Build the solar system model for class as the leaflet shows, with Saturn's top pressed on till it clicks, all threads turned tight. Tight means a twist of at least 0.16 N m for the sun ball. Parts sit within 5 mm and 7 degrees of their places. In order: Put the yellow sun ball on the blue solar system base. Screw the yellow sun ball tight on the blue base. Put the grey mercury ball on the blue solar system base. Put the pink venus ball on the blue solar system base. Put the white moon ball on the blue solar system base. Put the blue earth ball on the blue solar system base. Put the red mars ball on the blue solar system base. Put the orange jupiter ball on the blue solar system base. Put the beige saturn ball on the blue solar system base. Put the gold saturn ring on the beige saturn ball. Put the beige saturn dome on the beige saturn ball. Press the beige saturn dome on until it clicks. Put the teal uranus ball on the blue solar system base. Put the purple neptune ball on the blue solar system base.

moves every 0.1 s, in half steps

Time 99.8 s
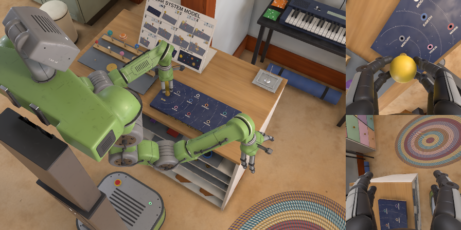C558 R578799389542591504445529422126t518426647i518574647m482574647r482426647e486782378 L485830494500600500512500401041t519528646i518471646m482471646r482528646e418773454

L497496497500500500500t500498499i500504499m500503499r500496499
Lt500501500i500499500m500499500r500501500
L496496499502492501500t500502500i500499500m500499500
L496498499502454501500t500502500i500499500m500499500r500502500
L497498500500414500500t500502500i500498500m500498500r500503500
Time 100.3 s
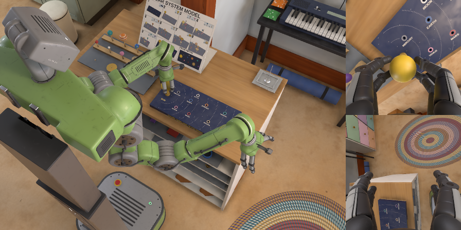C558 R578799388542591505445529422126t518426647i518574647m482574647r482426647e486782378 L485830494500600500532500405046t519530646i518468647m482468646r482530646e419773454

L497498500500392500500t500505500i500496500m500495500r500506500
L496498499500388500500i500495500m500495500
L498498499501388498500i500497500m500497500
L498498499501388498500i500499500
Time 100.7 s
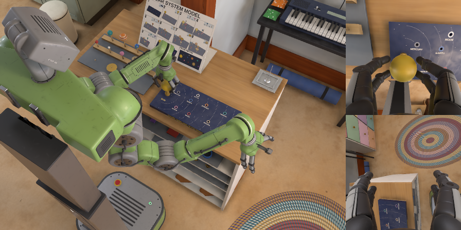C558 R578799388542591505445529422126t518426647i518574647m482574647r482426647e487782378 L485830494500600500590500457055t519535646i518464646m482464646r482535646e419775454

L496500499500388500500
L496500499500388500500
L497498500500388500500
L498498499500388500500
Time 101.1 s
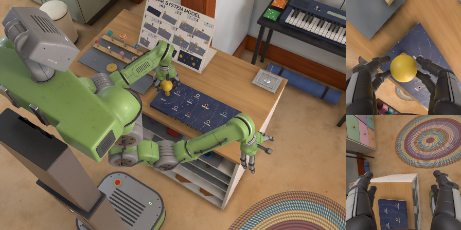C558 R578799388542591505445529422126t518426647i518574647m482574647r482426647e487782378 L485829494500600500593500536055t519535646i518464646m482464646r482535646e419777454

L497498500500388500500
L497498500501388498500
L497498500501388498500
L497500497500390500500
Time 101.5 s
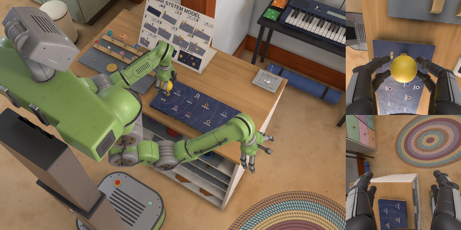C558 R578799388542591505445529422126t518426647i518574647m482574647r482426647e487782378 L485830494500600501538499592055t519535646i518464646m482464646r482535646e419779454

L497498497498388499500
L497498500498388499500
L497498500500388500500
L497498500500388500500
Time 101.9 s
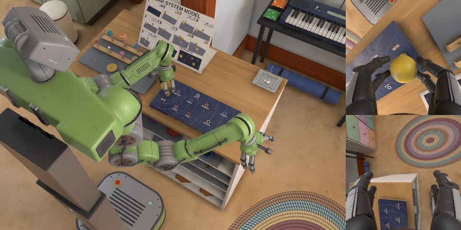C558 R578799388542591505445529422126t518426647i518574647m482574647r482426647e487782378 L485830494500600500460500592055t519535646i518464646m482464646r482535646e419780454

L498498499500388500500
L497498500500388500500
L496500499500388500500
L496498499501388498500
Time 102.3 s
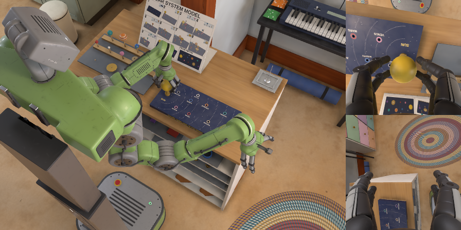C558 R578799388542591505445529422126t518426647i518574647m482574647r482426647e487782378 L485830494500600500406500534055t519535646i518464646m482464646r482535646e420781454

L498498499501388498500
L498500499498396499500
L497498500498432499500
hold
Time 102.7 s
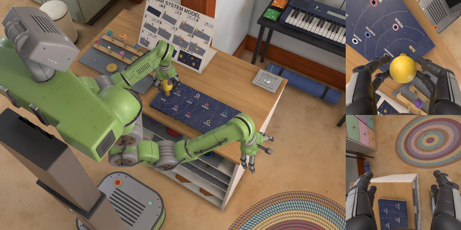C558 R578799388542591505445529422126t518426647i518574647m482574647r482426647e487782378 L485830494500600500403500475055t519535646i518464646m482464646r482535646e420781455

hold
hold
Lt500495500i500505500m500505500r500495500
hold
Li500505500
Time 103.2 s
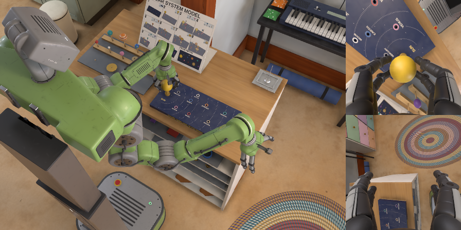C558 R578799388542591505445529422126t518426647i518574647m482574647r482426647e487782378 L485830494500600500403500475046t519531646i518468647m482468646r482531646e420782455

Lt500495500i500505500m500504500r500495500
Li500505500m500504500
Lt500499500i500501500m500500501r500501500
Lt500497499i500506499m500505499r500495499
Lt500493498i500511497m500512497r500489497
Lt500490497i500516496m500516496r500484496
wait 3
L497498497500542500500
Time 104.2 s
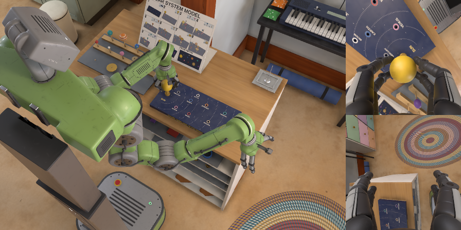C558 R578799388542591505445529422126t518426647i518574647m482574647r482426647e486782378 L485830494500600500403500475040t519528646i518472646m482471646r482529646e420782455

L497498497500586500500
L497498497500608500500
L497498497500610500500
L497498497500610500500
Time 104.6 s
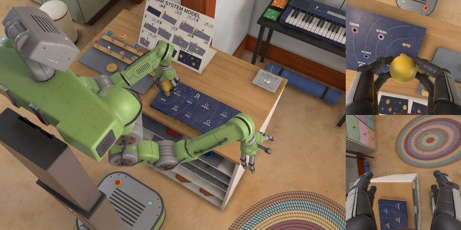C558 R578799389542591505445529422126t518426647i518574647m482574647r482426647e486782378 L485830494500600500409500542040t519528646i518472646m482471646r482529646e420781454

L497498497500610500500
L497498497500610500500
L497498497500610500500
L497498497500610500500
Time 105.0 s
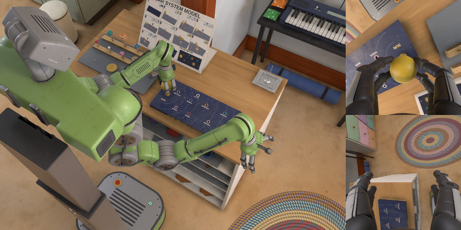C558 R578799389542591505445529422126t518426647i518574647m482574647r482426647e487782378 L485830494500600500467500594040t519528646i518472646m482471646r482529646e419780454

L497498497500610500500
L497498497500610500500
L497498497500610500500
L497498497500610500500
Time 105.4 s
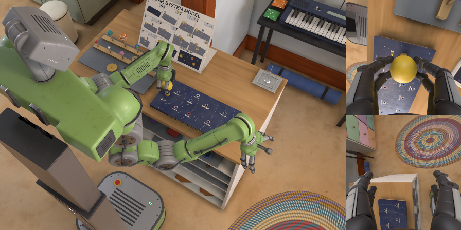C558 R578799389542591505445529422126t518426647i518574647m482574647r482426647e487782378 L485830494500600500544500590040t519528646i518472646m482471646r482529646e419779454

L497498497500610500500
L497498497500610500500
L497498497500610500500
L497498497500610500500
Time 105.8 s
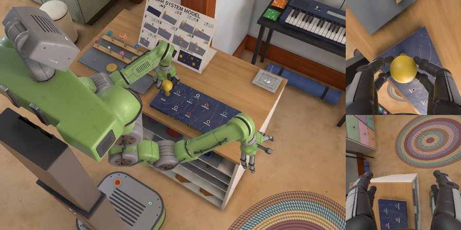C558 R578799389542591505445529422126t518426647i518574647m482574647r482426647e487782378 L485830494500600500591500541040t519528646i518472646m482471646r482529646e419777454

L497498497500610500500
L497498497500610500500
L497498497500610500500
L495498496500610500500
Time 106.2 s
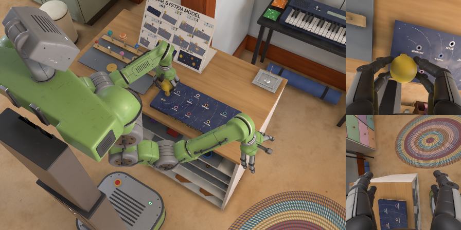C558 R578799388542591505445529422126t518426647i518574647m482574647r482426647e486782378 L485830494500600500589500455040t519528646i518472646m482471646r482529646e419775454

L495498496500610500500
L497498497500610500500
L497498497500604500500
L497496497500568500500
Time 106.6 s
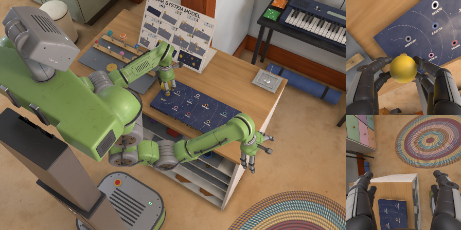C558 R578799389542591504445529422126t518426647i518574647m482574647r482426647e486782378 L485831494500600501533501406040t520527646i518472646m482473646r482528646e419773454

L497494497498528499500
L498492499i501515496m501510497r501488497
hold
Lt499493499i501512497m501507498r501491498
Lt500498499i500504499m500503499r500497499
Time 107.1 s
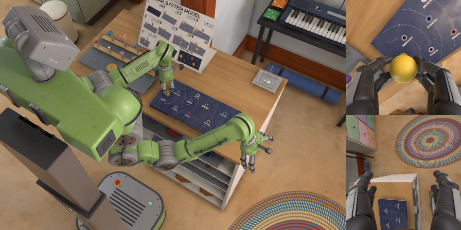C558 R578799389542591504445529422126t518426647i518574647m482574647r482426647e487782378 L484831494500600500523500403041t520528646i518471647m482473646r482527646e418773454

Lt500501500i500499500m500499500r500501500
Li500499500m500499500r500501500
Lt500502500i500499500m500499500r500502500
Lt500502500i500498500m500499500r500502500
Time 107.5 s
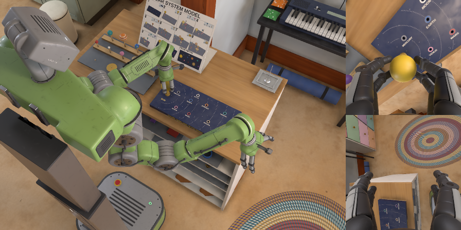C558 R578799388542591505445529422126t518426647i518574647m482574647r482426647e487782378 L485830494500600500522500402046t520530646i518468647m482470646r482529646e419773454

Lt500506500i500495500m500495500r500506500
Lt499505500i500495500m500494500r500507500
Li500497500m500494500r500505500
Lm500497500
Lm500499500
